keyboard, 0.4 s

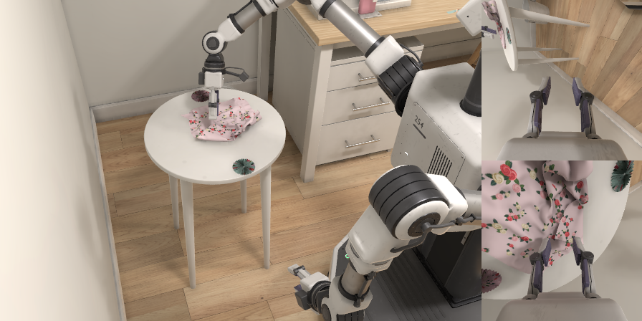R -83 989 1236, -3 90 -43, -6 -43 -90, 40. L 138 1040 668, -30 62 72, 32 78 -54, 40. Camera 1662, 0 70 72, 100 0 0

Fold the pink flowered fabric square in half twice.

R> a1 f8 s5 x3
